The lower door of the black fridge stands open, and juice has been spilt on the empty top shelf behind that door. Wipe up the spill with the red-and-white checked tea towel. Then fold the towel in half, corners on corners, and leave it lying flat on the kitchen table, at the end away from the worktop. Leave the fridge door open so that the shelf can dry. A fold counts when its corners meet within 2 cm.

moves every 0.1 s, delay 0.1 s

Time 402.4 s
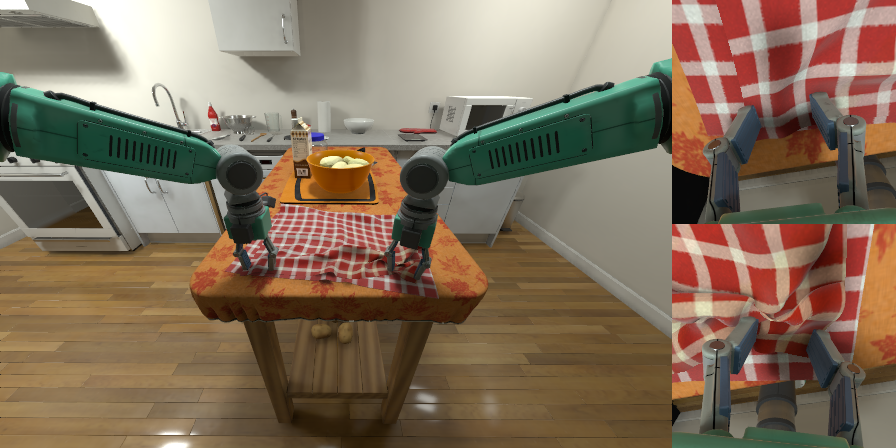C531 R539583342500600501590501456045e602495296 L458584347500600500600500497045e397498297 E500532

hold
R500499498 L500498499
hold
R500499499
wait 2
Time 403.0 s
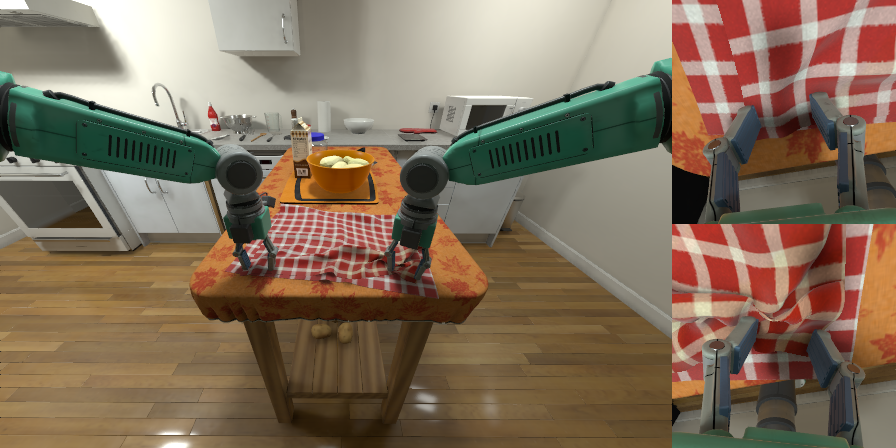C531 R539583342500600501590501456045e602495296 L458584347500600500600500497045e397498297 E500532

R500499499499500500490 L500498499500500500490
R500499499499500500490 L500498499500500500490
R500499499500500500490 L500498499500500500490
hold
L500499499500500500490
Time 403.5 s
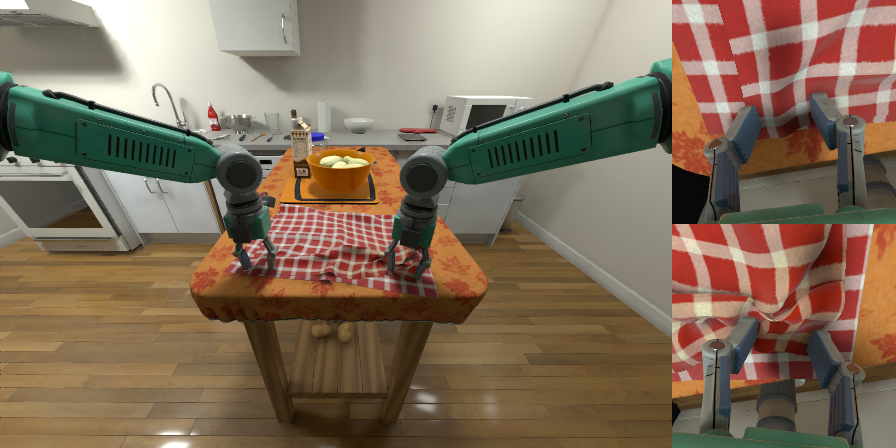C531 R539583342500600500590500456045e602495296 L458583347500600500600500497038e397498296 E500532

R500499499500500499480 L501499499500500500490
L501499499500500500490
L500498499501500500490
hold
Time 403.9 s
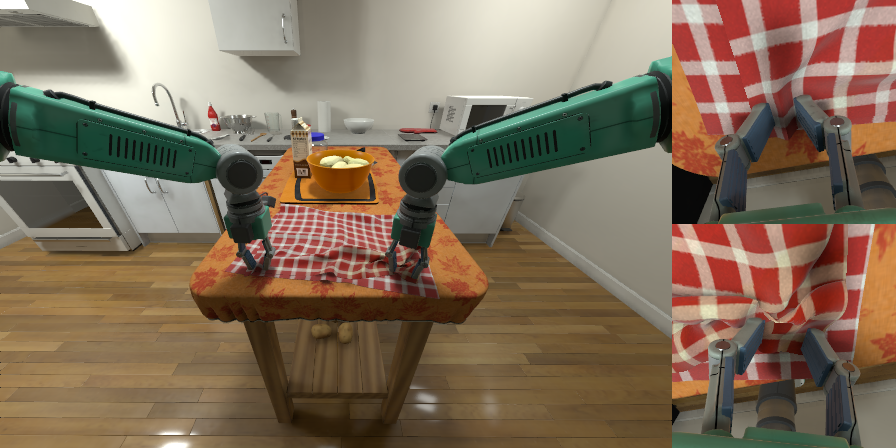C531 R539583342500600500590500456035e602495296 L458584347500600500600500497018e397498297 E500532

L500498499500500500500
hold
hold
hold
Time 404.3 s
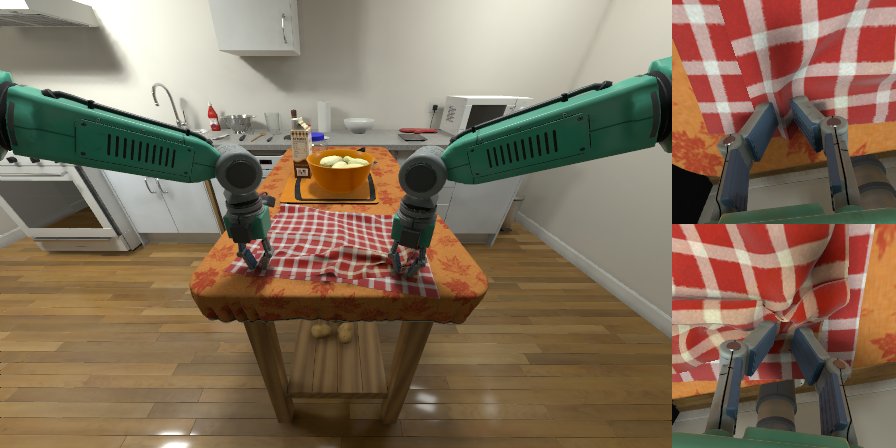C531 R539583342500600500590500456016e602495296 L458583347500600500600500497015e397498296 E500532

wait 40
R501500499500500500492 L500499499500500500492
R501500499500500500492 L500498499500500500492
R501500499500500500492 L501497499500500500492
L501496499
R501500499500500500494 L501496499
L500496499500500500495
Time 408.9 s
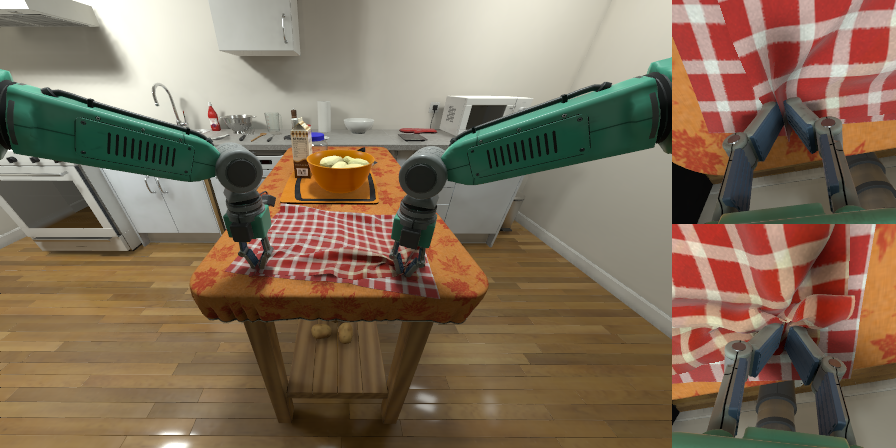C531 R539583342500600500590500456006e602495296 L458583347500600500600500497004e397498296 E500532

R500499499
hold
R501499499500500500490
hold
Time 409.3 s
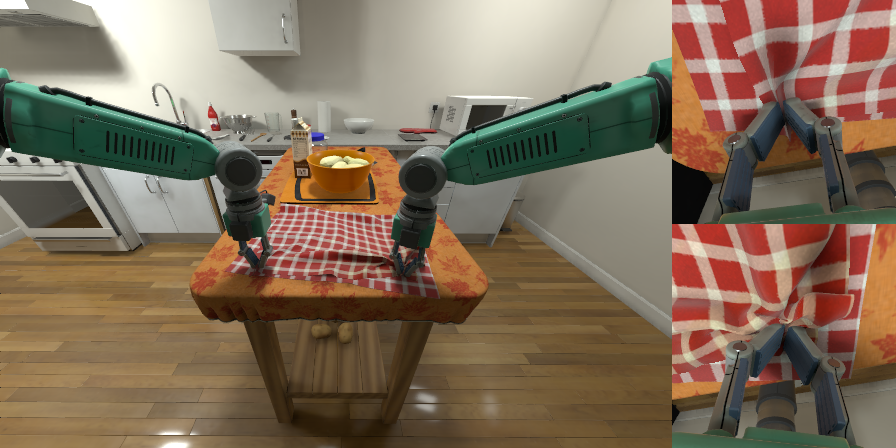C531 R539583342500600500590500456003e602495296 L458582347500600500600500497003e397498296 E500532

L500498499
R500497499 L500497499
R500495499 L501495499
R500489499 L501490499
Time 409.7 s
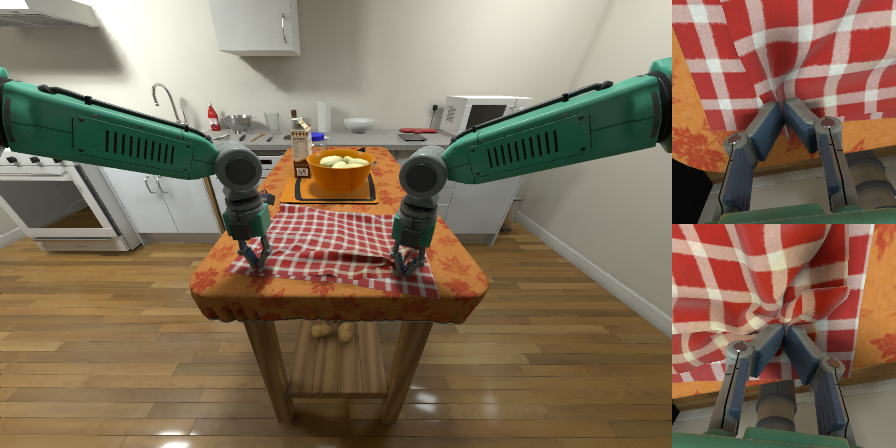C531 R539583342500600500590500456003e602495296 L458582347500600500600500497003e397497296 E500532

R501482498 L500485499
R501479498500498500500 L499483500
R501481499500495500500 L498483501
R503484499500493500500e506502499 L497485504
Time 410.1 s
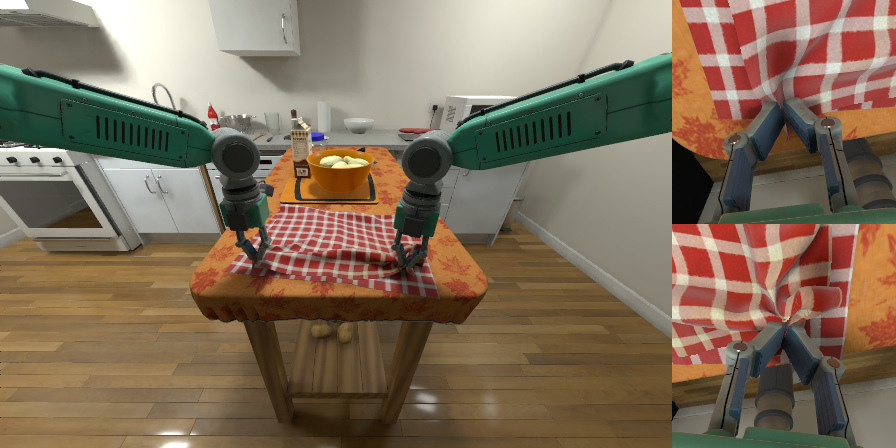C531 R539576342500600500591500458003e602492294 L458576347500600500600500497003e397495295 E500532

R504487498500492500500 L496487506
R504491498500492500500 L497490505
R502493499500494500500 L497492502e499504502
R501495499 L498495501
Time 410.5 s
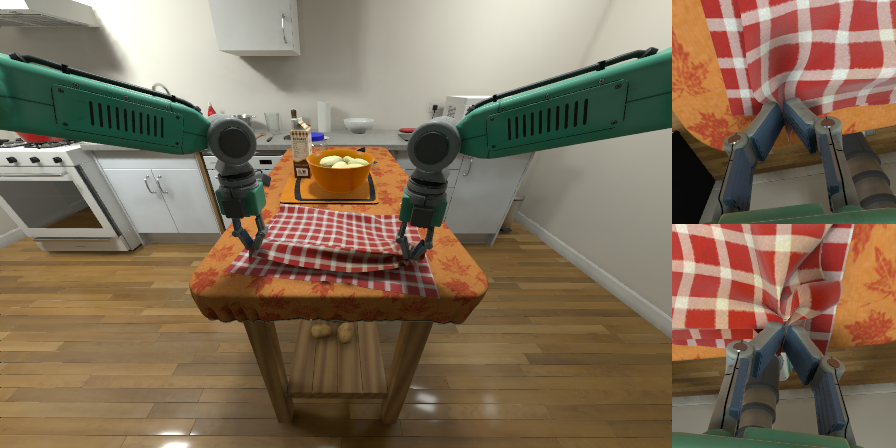C531 R540572342500600500595500469003e605492292 L456571349500600500600500497003e396494294 E500532

hold
hold
hold
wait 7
R501492500502499500500 L500492499502500500500
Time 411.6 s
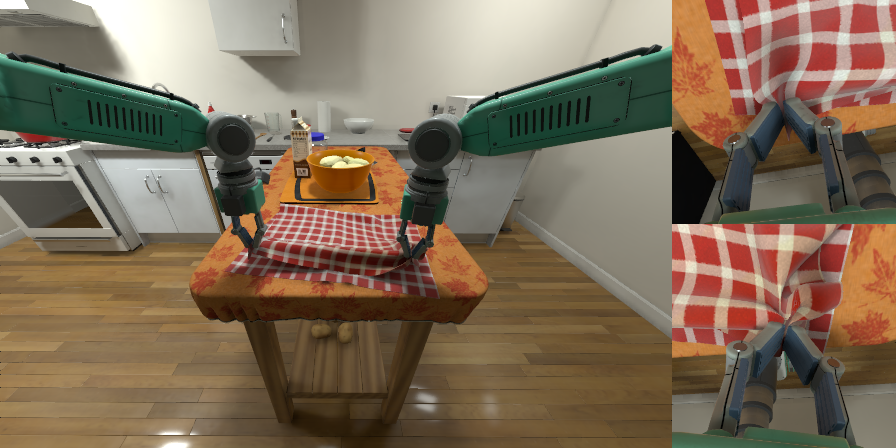C531 R540571342500600500595500470003e605492292 L456571350500600500600500496003e396495294 E500532

R502483502504497499500 L501484500504500500500
R503472504508496499500 L501472500508500500500
R504462507511495498500 L501462501511500500500
R504452509513493498500e504484484 L501452502513499499500e495482483
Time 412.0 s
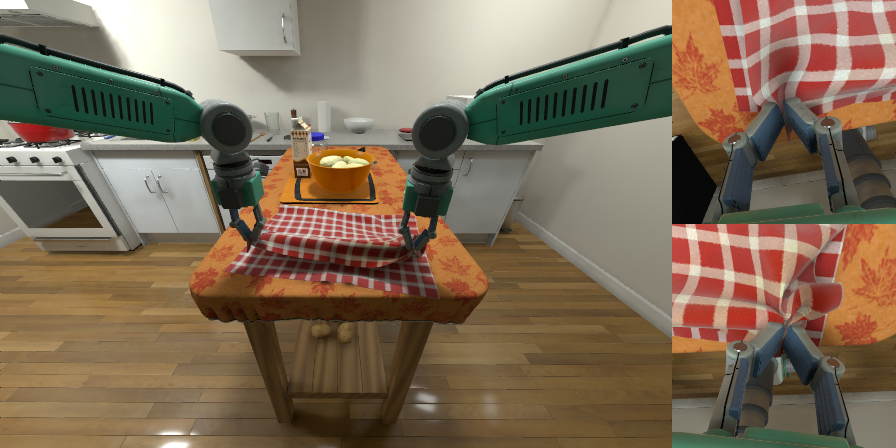C531 R541566343500600504596501473003e606488289 L456566350500600504600500496003e395490290 E500532

R505446510515492497500e505485483 L501446504515499499500e495482481
R506444511516492497500e504484482 L501444504515499500500e498480479
R505443511516492498500e503485482 L502444503515499500500e501480480
R505444511515492498500e503486483 L502444503516499500500e501482480
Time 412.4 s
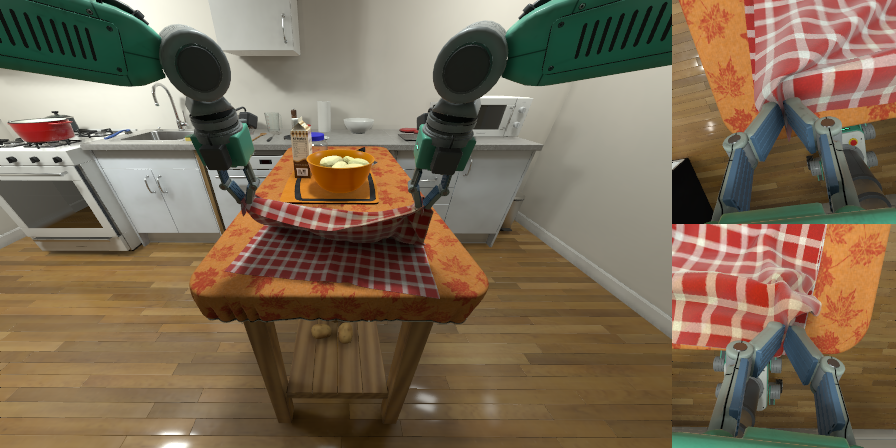C531 R543542348502596528599502485003e609480280 L457542352501596528600500497003e393481281 E500532

R504444510515492497500e502488484 L502443502516499500500e501483480
R503444505515494498500e503489483 L501444499515499500500e501484480
R503444499513496498500e503489482 L501444495513499499500e501486480
R502445491511497499500e501488481 L501444489511500499500e501487480
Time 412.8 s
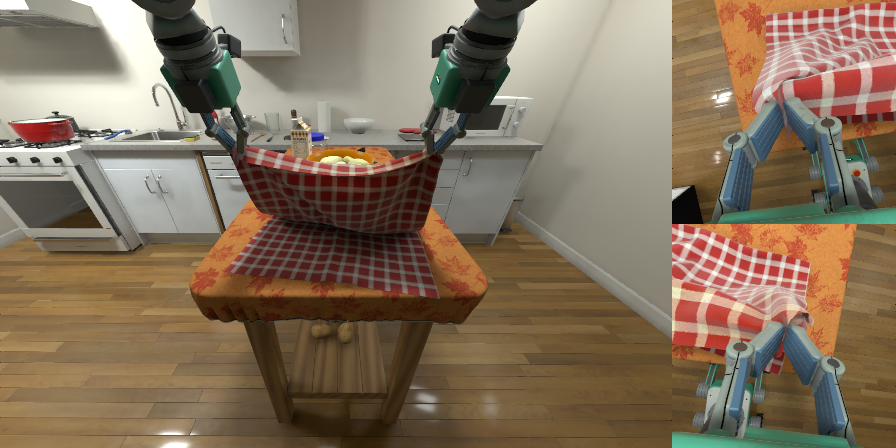C531 R545521352501589547600501496003e610474272 L458521354500588547600500499003e393473271 E500532

R501446486510498499500e501488480 L500445484510500500500e501487479
R500446483510499500500e499488480 L500446482509500500500e501488479
R500446481509500500500e497488480 L500446481509500500500e503489480
R499445480509500500500e496488481 L500446481509500500500e501493486
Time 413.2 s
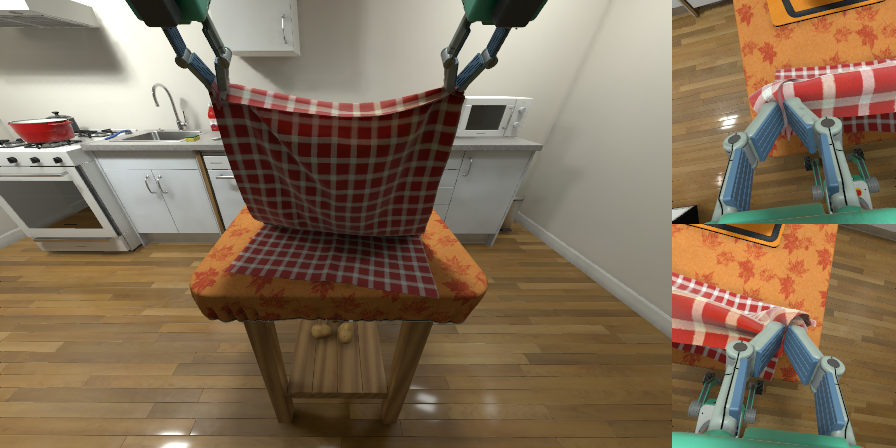C531 R546494348500578562600500500003e611469262 L458494348501578562600500499003e393467261 E500532

R499445480509500500500e497492488 L500446480509499500500e500497493
R500446481508500500500e498497495 L499446480508499500500e501499499
R501447481508500500500e497498499 L500447481508500500500e502499501
R500449478508500499500e496498500 L500449478508500500500e504497498
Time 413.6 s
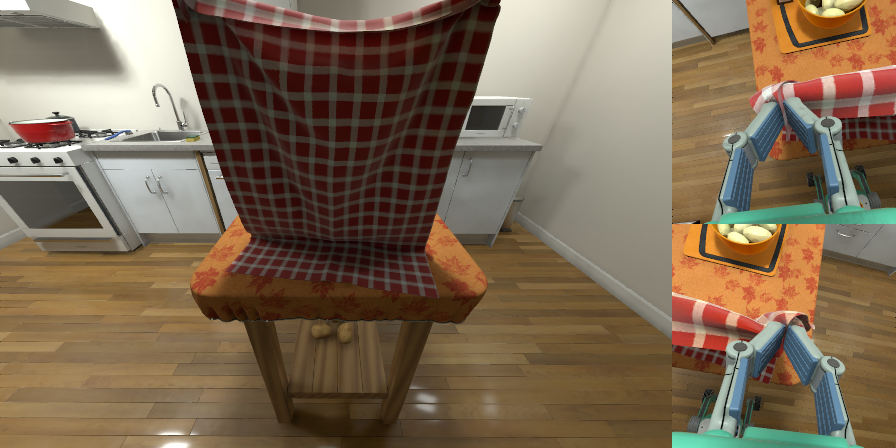C531 R545470339500570572600500500003e610465256 L458470340501570572600500499003e393465257 E500532

R500452473508500499500e495497497 L500451473508500500500e505496495
R500456466506501500500e495493488 L500456466507500500500e505495492
R500461461505501500500e495491481 L500461461505499500500e505493487
R500470459503500500500e497492480 L500469459503499501500
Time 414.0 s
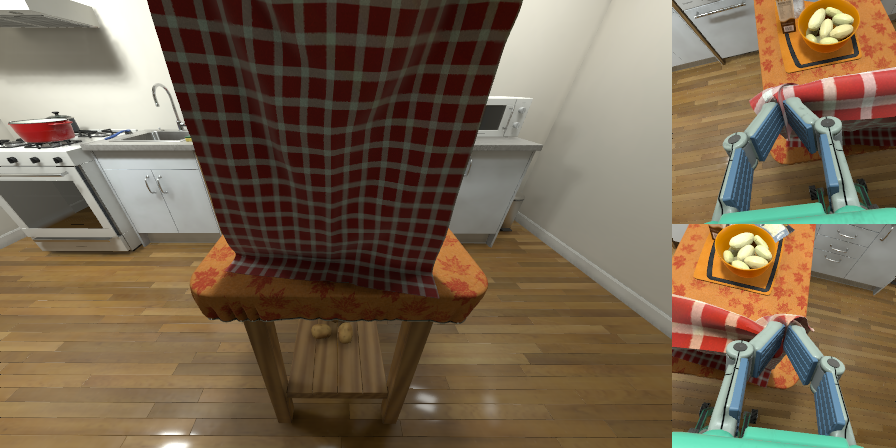C531 R546449328500562579600500500003e608463253 L458449328501561579600500499003e394463254 E500532

R500480460e500494481 L500481460
R501498467499500500500e505498486 L501498467499500500500
R500516475496500500500e510503492 L500516475496500500500
R499534484493500500500e515509506 L500534484493500500500
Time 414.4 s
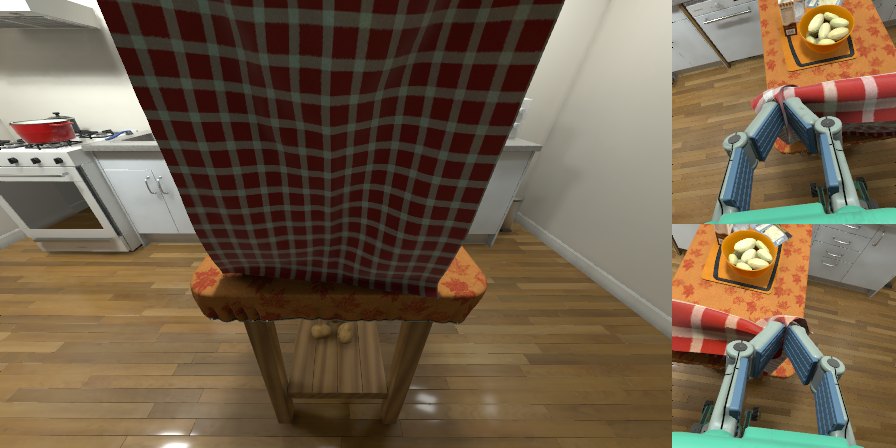C531 R546442312500560580600500500003e608461245 L457442312500559580600500500003e394461247 E500532

R500547490491500500500e519514516 L499547490491500500500
R500554494490500500500e520515515 L500554494490500500500
R500555496490500500500e518514512 L500555496490500499500
R500555496491500500500e517513511 L500555496491500499500e483516520
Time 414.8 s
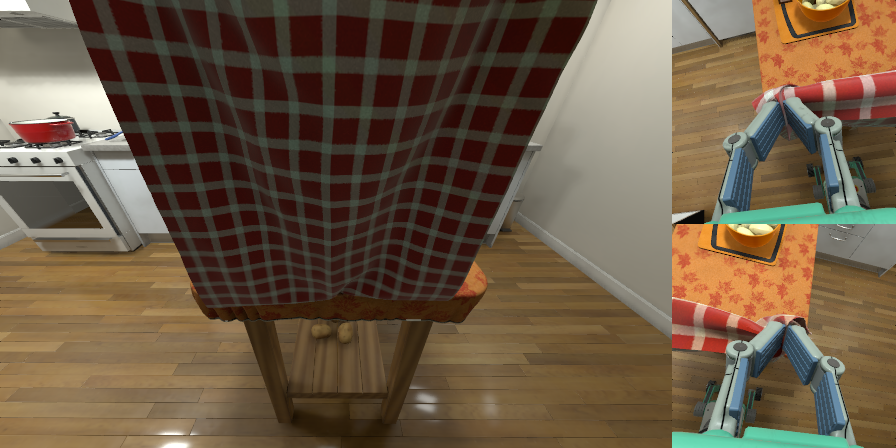C531 R545461307500568573600500500003e616465249 L457461307500568573600501500003e386465247 E500532

R500554498492499500500e515514510 L500554498492500500500e484518522
R500555500493499500500e514514511 L500555500493500500500e487516517
R500554500493500500500e512513512 L500554500493500500500e488514513
R500547499493500500500e509511512 L500547499493500500500e491512511
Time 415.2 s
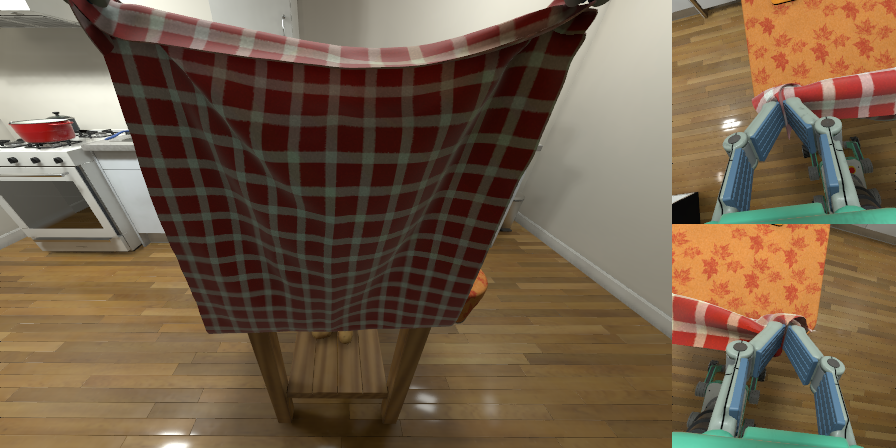C531 R545486306500576565600500500003e623471253 L457486306500576565600500500003e379472255 E500532

R500540499494500500500e507510510 L500540499494500500500e493510510
R500529499496500500500e505507508 L500529499496500500500
R500517499e503505506 L500517499
R500506498 L500507499499500500500
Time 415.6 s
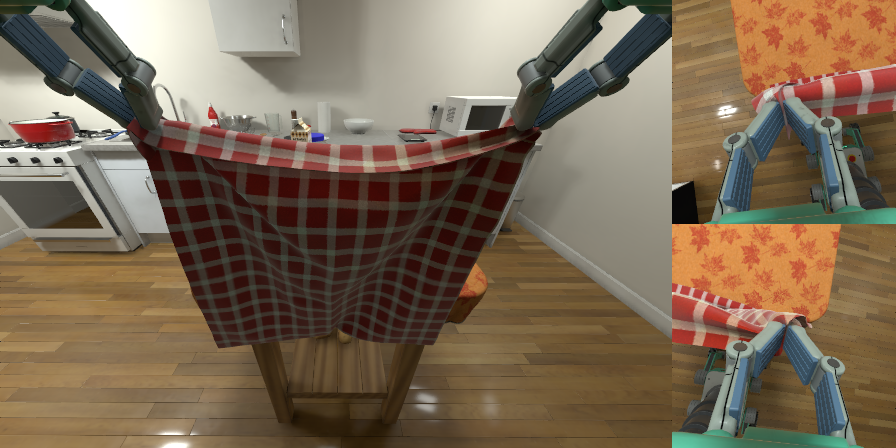C531 R545505306500581558600500500003e626476257 L458505307500581558600500500003e376476258 E500532

R500501498
hold
hold
R500498499
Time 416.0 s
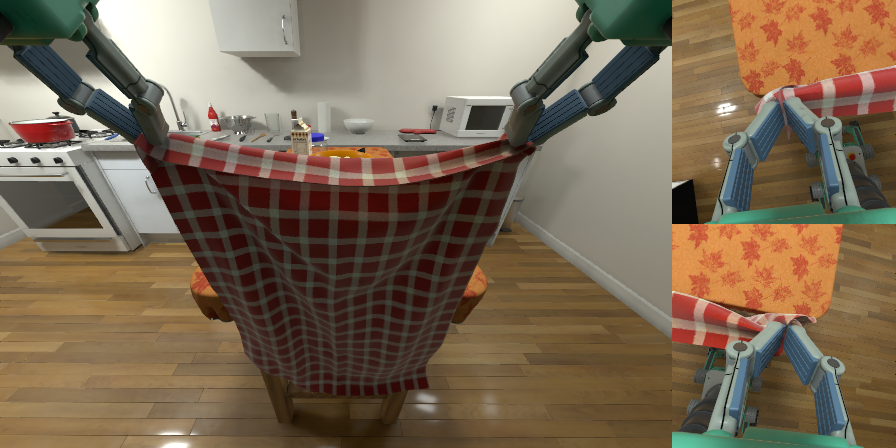C531 R545507306500582558600500500003e627476257 L458507307500582558600500500003e376477259 E500532

hold
hold
hold
hold
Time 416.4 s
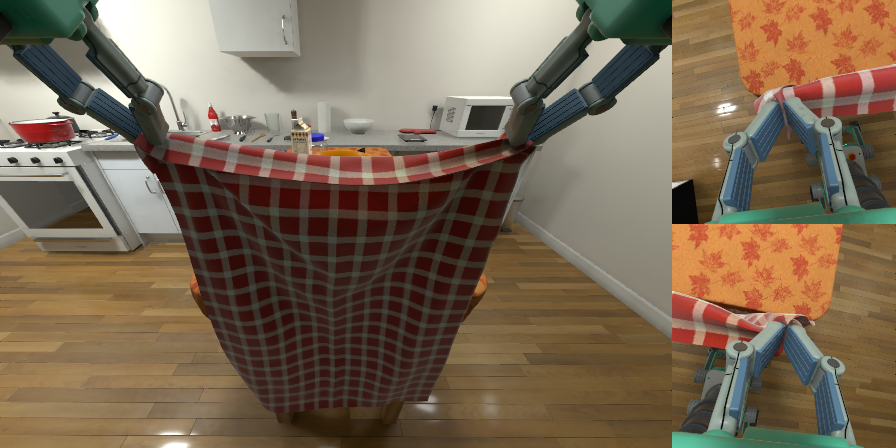C531 R545507306500582558600500500003e627476257 L458507307500582558600500500003e376477259 E500532

hold
hold
hold
hold
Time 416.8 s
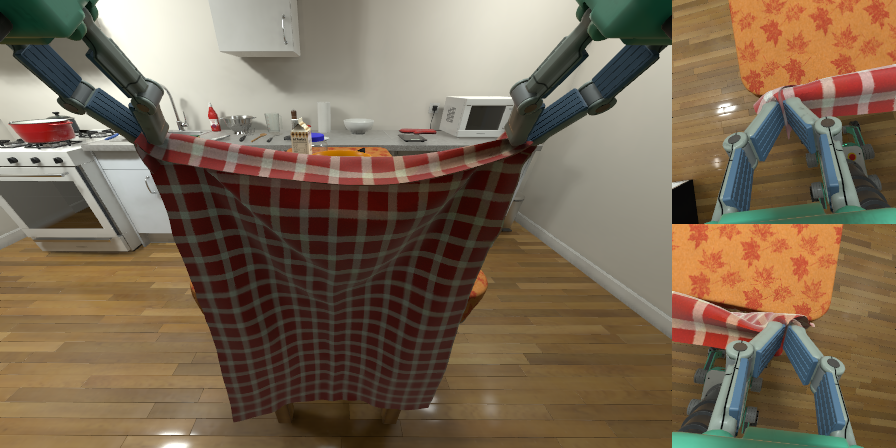C531 R545507307500582558600500500003e627476257 L458507307500582558600500500003e376477259 E500532

hold
hold
hold
hold
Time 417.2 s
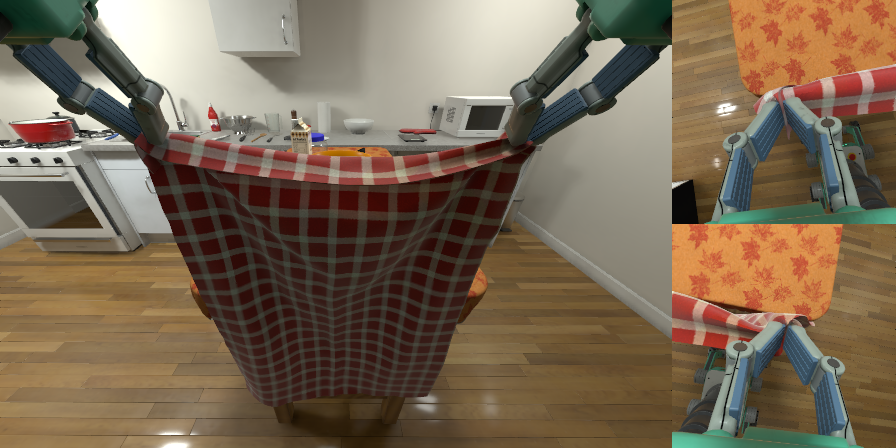C531 R545507306500582558600500500003e627476257 L458507307500582558600500500003e376477259 E500532

hold
hold
hold
hold
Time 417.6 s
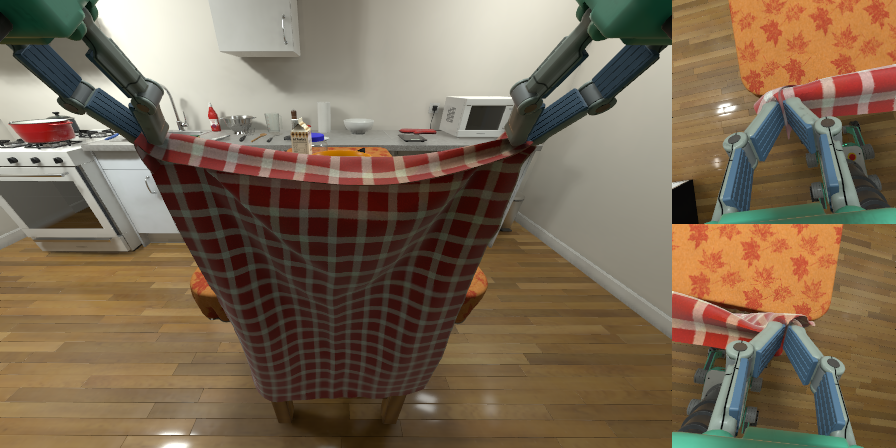C531 R545507306500582558600500500003e627476257 L458507307500582558600500500003e376477259 E500532

hold
hold
hold
hold
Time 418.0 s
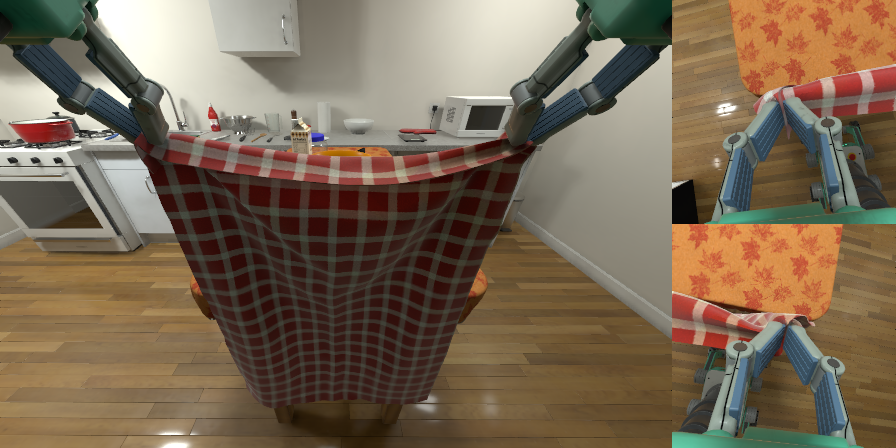C531 R545507306500582558600500500003e627476257 L458507307500582558600500500003e376477259 E500532

hold
hold
hold
hold
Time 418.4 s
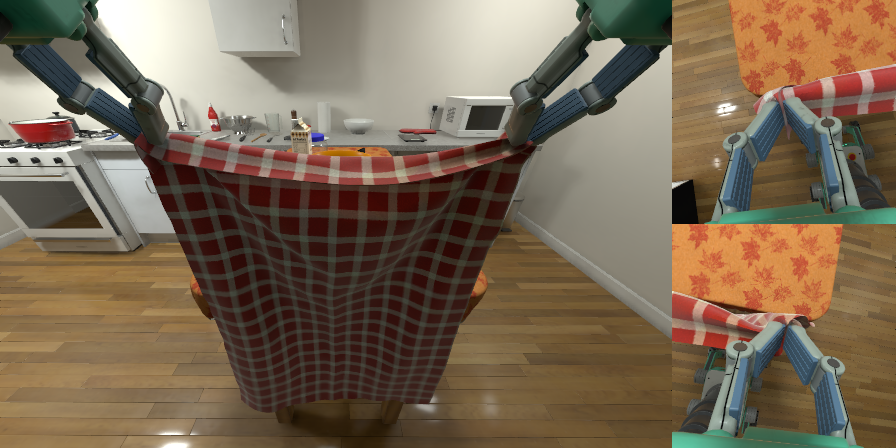C531 R545507307500582558600500500003e627476257 L458507307500582558600500500003e376477259 E500532

hold
hold
hold
hold
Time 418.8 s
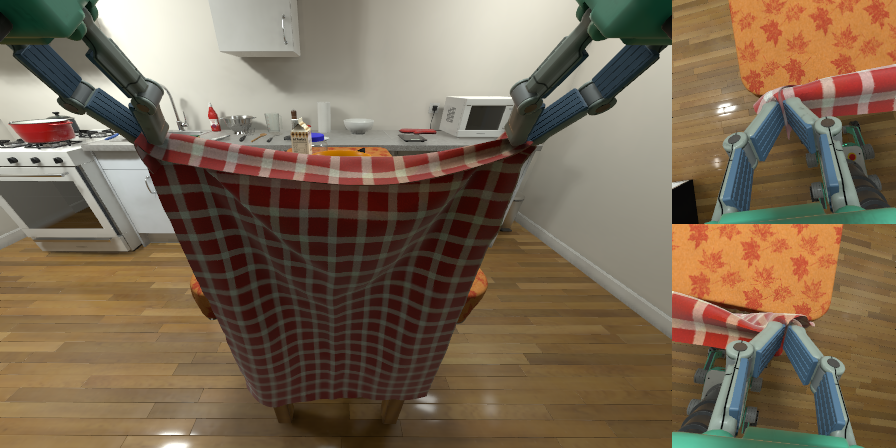C531 R545507307500582558600500500003e627476257 L458507307500582558600500500003e376477259 E500532

hold
hold
hold
hold
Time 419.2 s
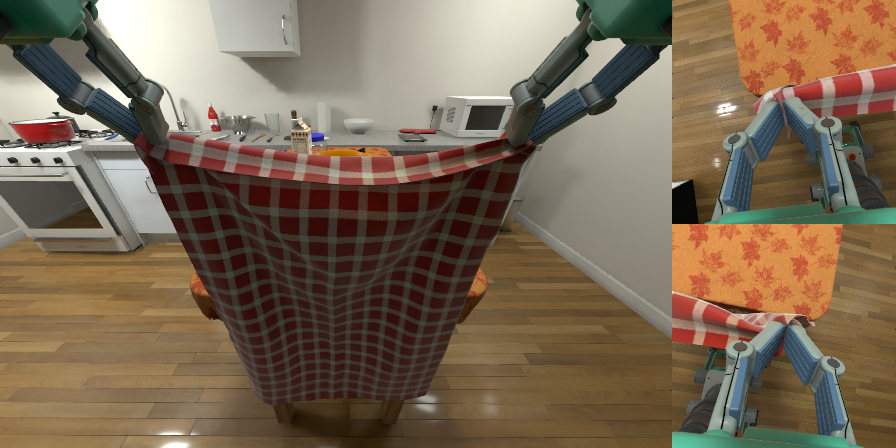C531 R545507306500582558600500500003e627476257 L458507307500582558600500500003e376477259 E500532

hold
hold
R500502503 L499502503
R501506509501500500500 L499506509501500499500
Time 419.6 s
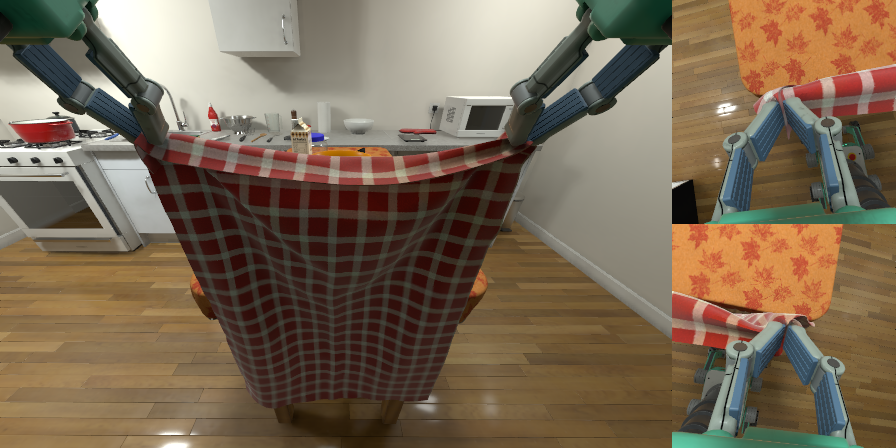C531 R545507306500582558600500500003e627476257 L458507307500582558600500500003e376477259 E500532

R501512518502499500500 L499512517503500499500
R501516525503499500500 L500516525504500500500
R502519531504500500500 L500520532504500500500e500510517
R502521537506500500500e501513519 L500520536505500500500e500513519
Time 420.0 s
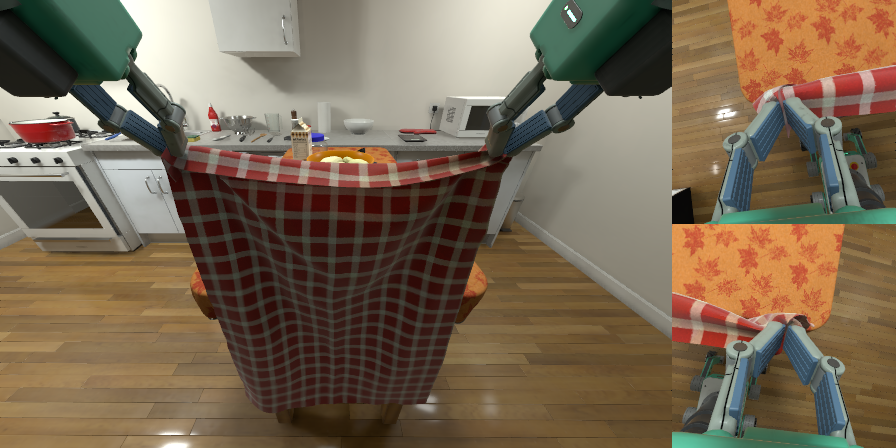C531 R546512314500580560600500500003e627478261 L457512315500580560600500500003e376479262 E500532

R501519541506500501500e500513520 L499518540507500499500e501512519
R501514542507500501500e498511518 L499514542507500499500e502511518
R501509543508500500500e496510518 L500509543507500500500e505510518
R500507544508500500500e494510518 L500506544508500500500e507509518
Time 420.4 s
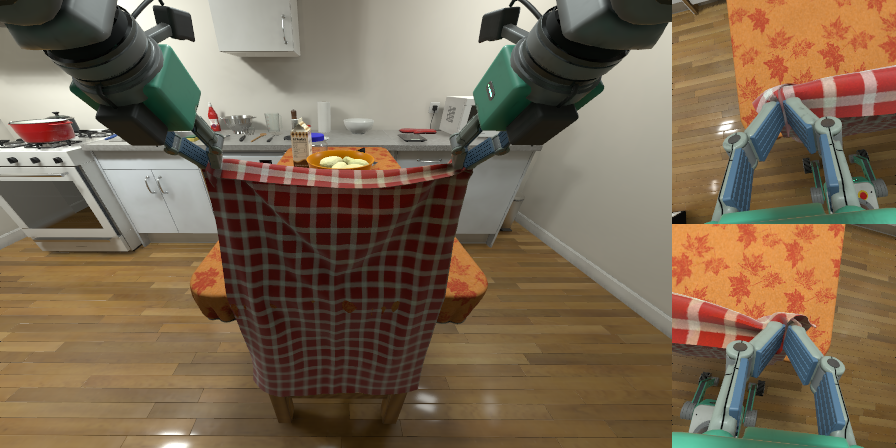C531 R546521332500575566600500500003e626483268 L457521332501575566600499500003e376484270 E500532

R500505545508499500500e492509518 L500505545508500500500e507509518
R500504546508499500500e492509518 L500505546508500500500e508510518
R500504546508500500500e490510519 L500505546508500500500e509510518
R500504545508500500500e489510519 L500504546508500500500e510510518
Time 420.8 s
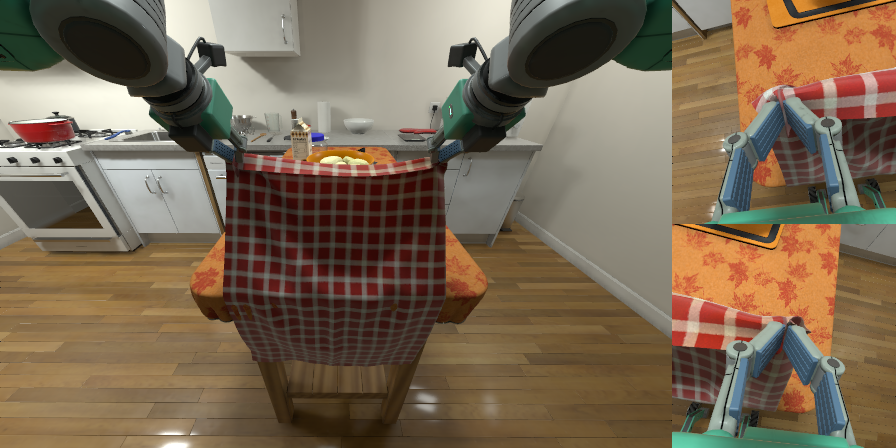C531 R547524353500568574600500500003e623487276 L457524353500568573600500500003e380487278 E500532

R500503544508500500500e489510519 L500502545508500499500e510511518
R499500543508500500500e488510518 L501500543508500499500e511510518
R500496541507500500500e487509517 L500496541507500500500e513509516
R500493539506500500500e486508516 L500492539507500500500e514508516
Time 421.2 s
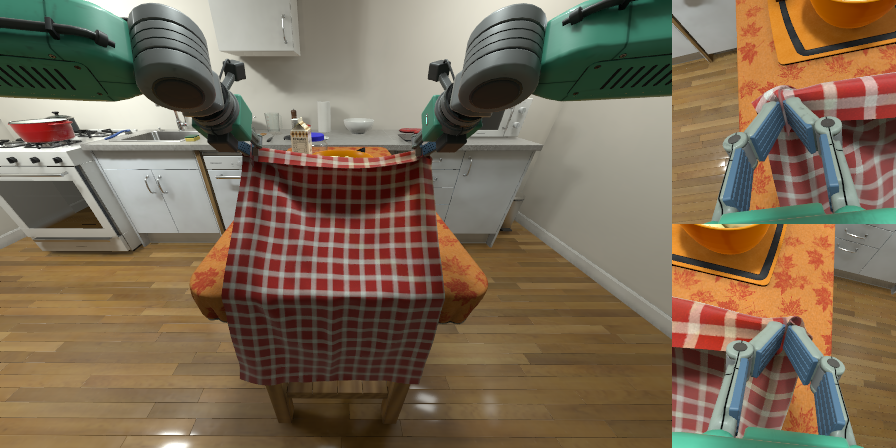C531 R546527373500560580600500500003e618491284 L457527373500560580600499500003e384491285 E500532

R500490538506500501500e486508515 L500489537506500500500e514507515
R499487537506499501500e484507515 L500488537505500500500
R500486536505499500500e483507514 L500487536505500500500
R500487535505500500500e481507515 L501486536506500500500
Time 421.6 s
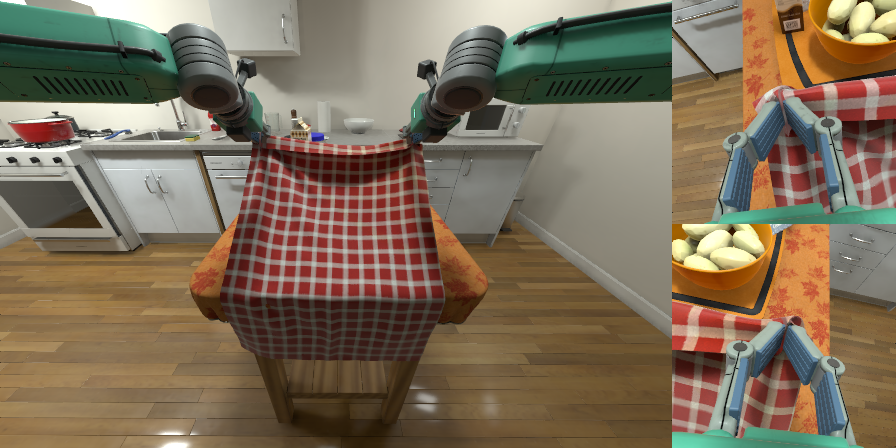C531 R547524388500554584600501500003e612494290 L457524388500554584600500500003e391494291 E500532

R500486535506500500500e480508515 L501486536506500499500
R500486536506500500500e478509516 L500486536505500499500
R500486536505500500500e476511517 L500486535505500500500
R499486535505500500500 L500486534506500500500
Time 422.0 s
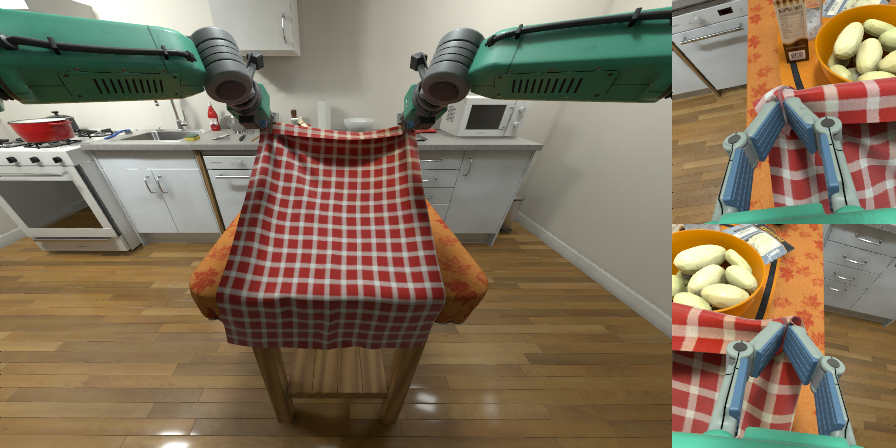C531 R547519407500548588600500500003e604496296 L457519407501548588600499500003e399497297 E500532

R499487531505500501500 L500488531505500500500
R500489525504500501500 L500488526504500500500
R500491518503500500500 L500491518503500500500
R500493510503500500500 L501493510
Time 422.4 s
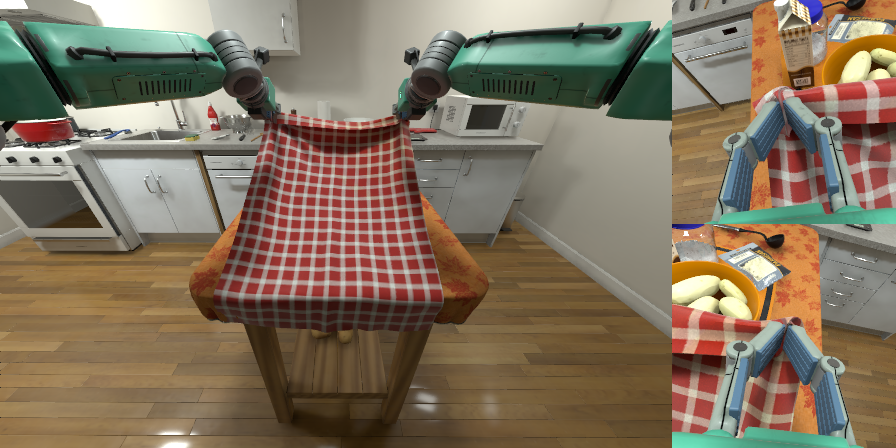C531 R547515421500543590600501500003e594500301 L457515421500543590600500500003e409500302 E500532

R500495503 L500495503502500499500
hold
hold
hold
